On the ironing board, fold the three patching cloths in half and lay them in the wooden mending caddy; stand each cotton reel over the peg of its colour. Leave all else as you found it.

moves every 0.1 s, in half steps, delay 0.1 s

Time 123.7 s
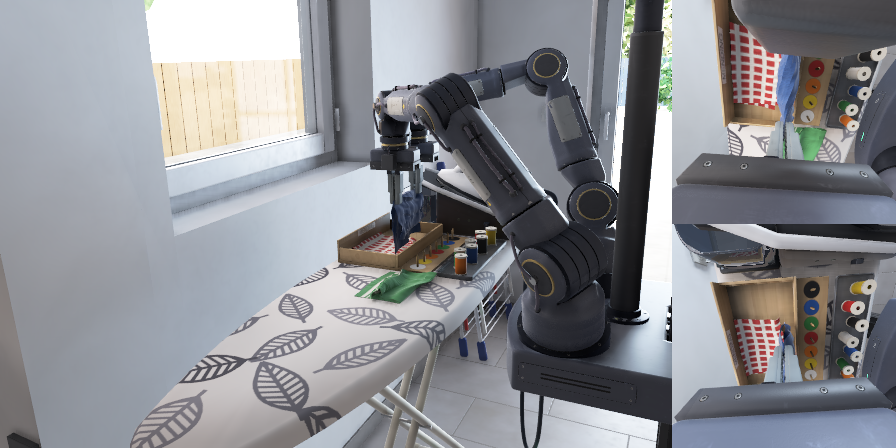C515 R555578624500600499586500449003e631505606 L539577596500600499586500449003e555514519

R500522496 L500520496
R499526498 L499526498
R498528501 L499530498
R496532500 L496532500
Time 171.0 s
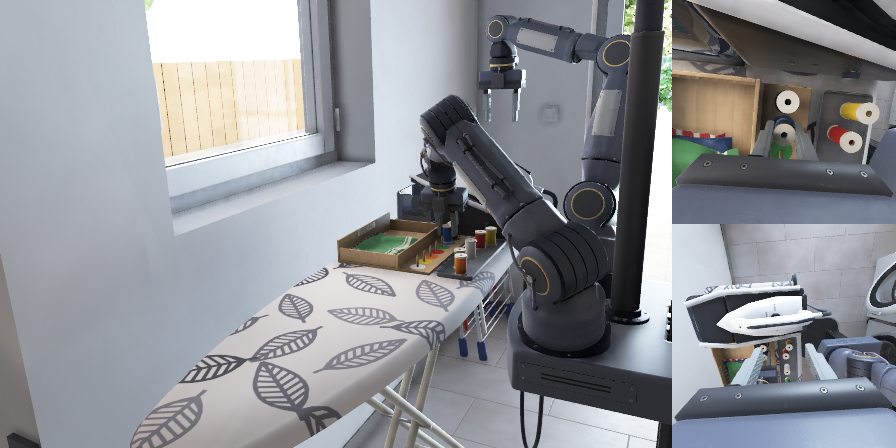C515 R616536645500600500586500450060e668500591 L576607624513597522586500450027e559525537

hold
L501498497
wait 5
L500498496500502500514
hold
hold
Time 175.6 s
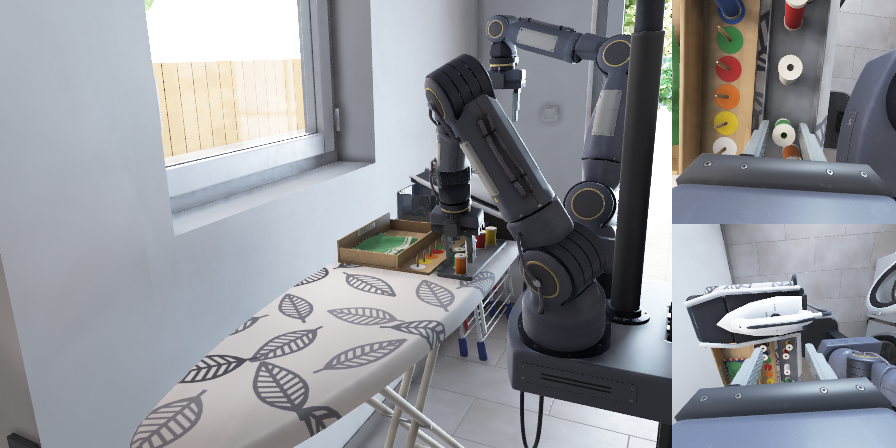C515 R616536645500600500586500450060e668500591 L574609578513597522586500449041e556507501

L499500498500500500497
hold
hold
L501498497
hold
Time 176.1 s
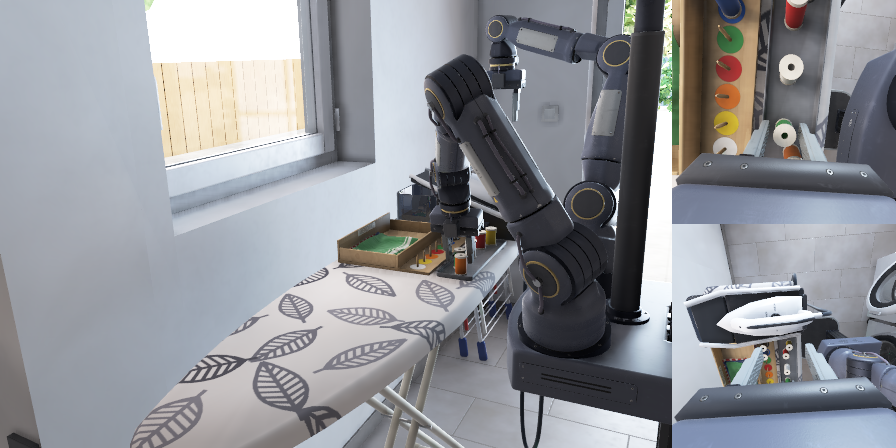C515 R616536645500600500586500449060e668500591 L574609578513597522586500449041e556507501

L501498497502500499497
hold
L501498497500500500497
hold
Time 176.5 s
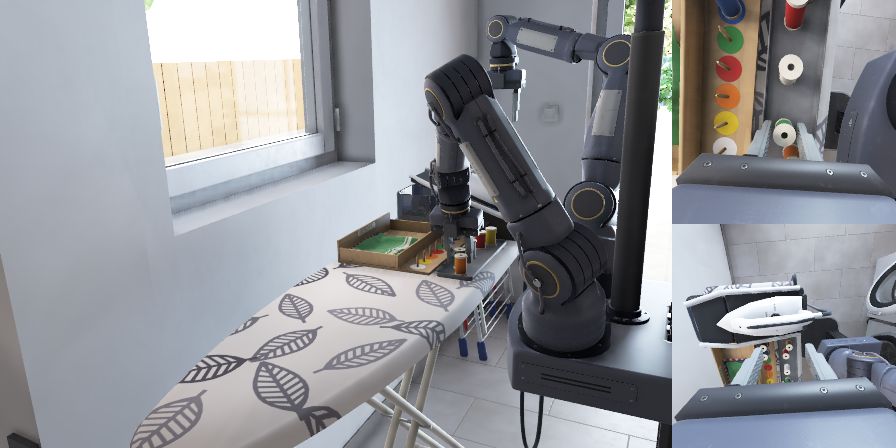C515 R616536645500600500586500450060e668500591 L574609578514596523586500449035e556507501

L502498499500500500497
hold
L501500497500500500497
hold
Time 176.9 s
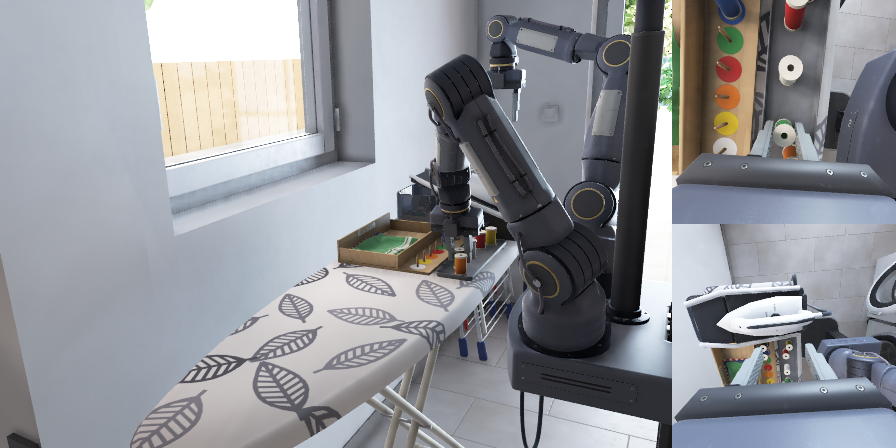C515 R616536645500600500586500450060e668500591 L574609578514596522586500449029e556507501

L501500497500500500497
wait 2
L501500497501500502497
hold
L501500497500500500500
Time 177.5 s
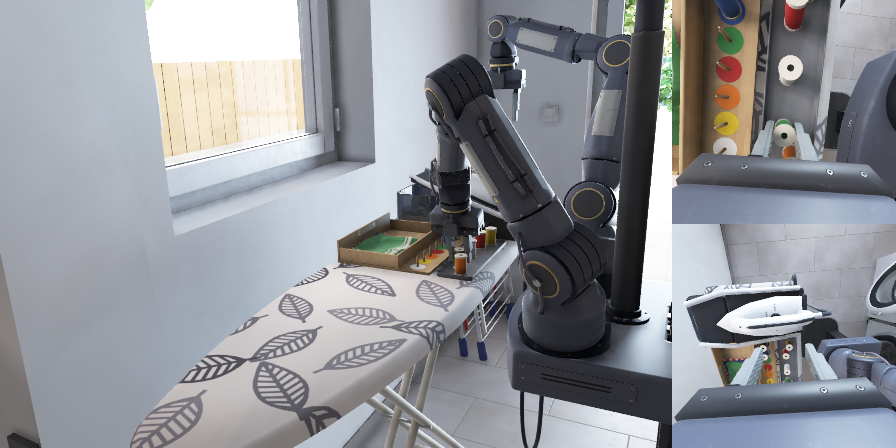C515 R616536645500600500586500450060e668500591 L574609578513597523586500449027e556507501

hold
hold
L501488497
L501476497
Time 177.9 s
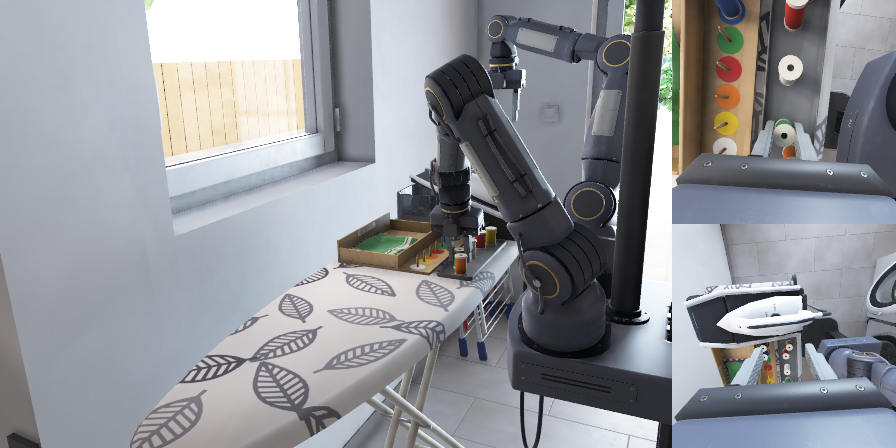C515 R616536645500600500586500450060e668500591 L574609578513597522586500449027e556507501

L500460500
L500452504
L499444513
L497442525
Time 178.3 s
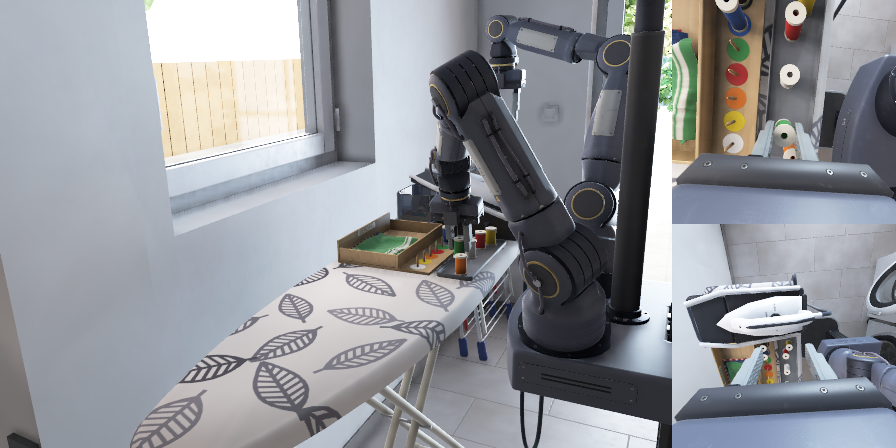C515 R616536645500600500586500450060e668500591 L574601579513597523586500449027e557505498

L496448543
L497458555
L496470569
L494482574
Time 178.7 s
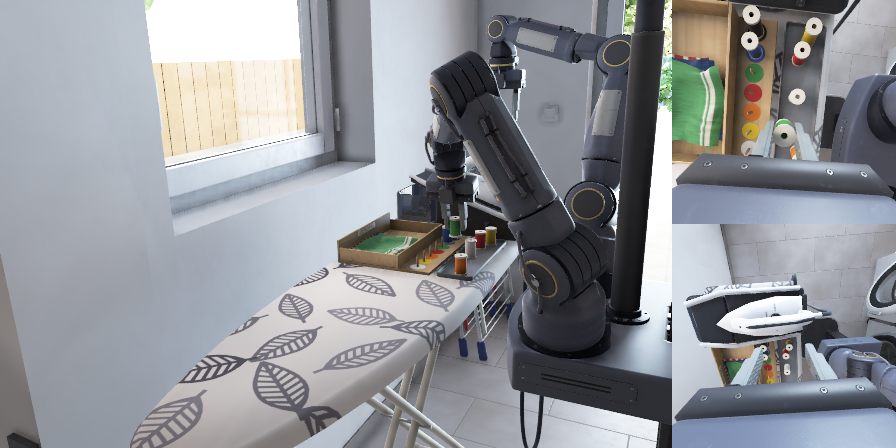C515 R616536645500600500586500449060e668500591 L573591588513597522586500449027e558506501

L493496577
L495504576
L494512570
L496518562
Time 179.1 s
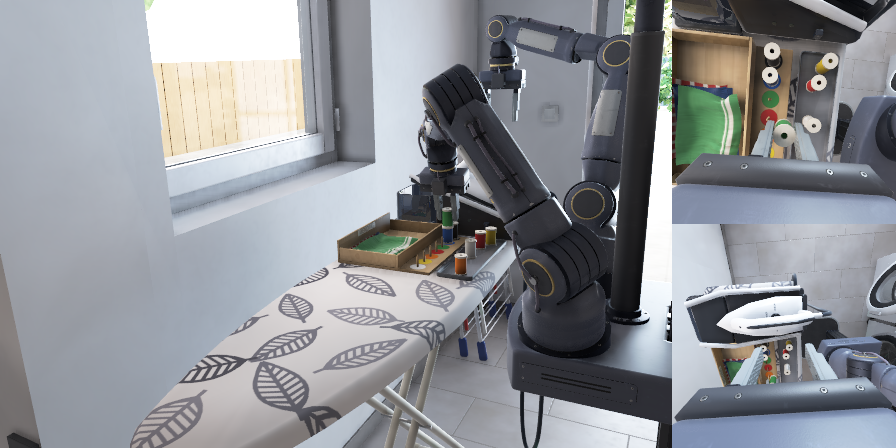C515 R616536645500600500586500450060e668500591 L572591604513597522586500449027e557511514

L495524550
L497528540
L497528525
L498524512
